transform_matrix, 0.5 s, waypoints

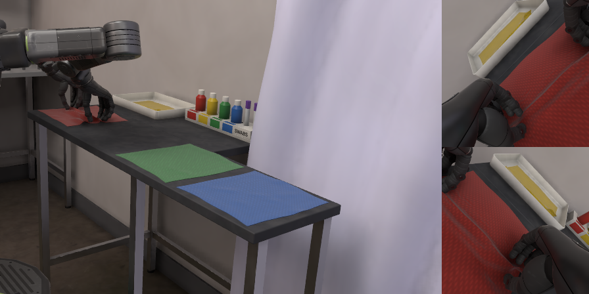R 422 -72 15, 1 0 -100, 98 21 1, 24, tips 15 27 124, 21 67 125, 4 65 125, -12 67 122, -28 69 109. L 426 116 15, 1 0 -100, -98 21 -1, 15, tips 15 -32 123, 21 -57 125, 4 -67 125, -13 -56 122, -28 -59 109. Base. Camera -402 -1633 445, 64 71 -28, 76 -65 7
right matrix: -0.213 0.977 0.007 0.422 0.977 0.213 0.005 -0.072 0.003 0.008 -1.000 0.015; gripper: 0.024; thumb: 0.015 0.027 0.124; index: 0.021 0.067 0.125; middle: 0.004 0.065 0.125; ring: -0.012 0.067 0.122; little: -0.028 0.069 0.109
left matrix: -0.208 -0.978 0.008 0.426 -0.978 0.208 0.000 0.116 -0.002 -0.008 -1.000 0.015; gripper: 0.015; thumb: 0.015 -0.032 0.123; index: 0.021 -0.057 0.125; middle: 0.004 -0.067 0.125; ring: -0.013 -0.056 0.122; little: -0.028 -0.059 0.109
base: 0.000 0.000 0.000

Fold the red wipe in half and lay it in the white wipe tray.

right matrix: -0.212 0.977 0.009 0.420 0.977 0.212 -0.004 -0.073 -0.006 0.008 -1.000 0.012; gripper: 0.015; thumb: 0.015 0.031 0.124; index: 0.021 0.064 0.125; middle: 0.004 0.058 0.125; ring: -0.012 0.062 0.122; little: -0.028 0.065 0.109
left matrix: -0.207 -0.978 0.007 0.425 -0.978 0.207 0.000 0.116 -0.002 -0.007 -1.000 0.011; gripper: 0.007; thumb: 0.016 -0.040 0.122; index: 0.021 -0.052 0.124; middle: 0.004 -0.063 0.124; ring: -0.013 -0.057 0.122
